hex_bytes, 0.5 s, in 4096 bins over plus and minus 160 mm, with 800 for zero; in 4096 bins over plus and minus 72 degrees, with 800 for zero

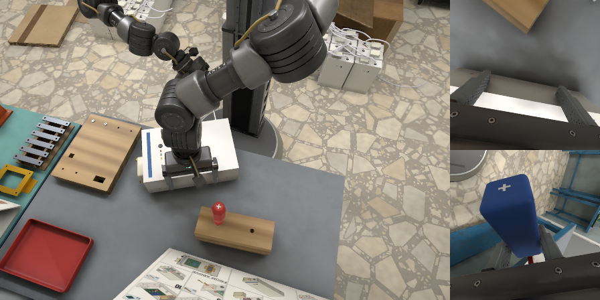R -46 766 669, 63 70 -34, 76 -64 11, 42. L -85 734 333, 2 99 -11, -99 0 -17, 109. Base. Camera 794, 0 86 51, 100 0 0

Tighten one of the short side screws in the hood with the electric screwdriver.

7F07FD803800800800B62800800800800800800024800800800
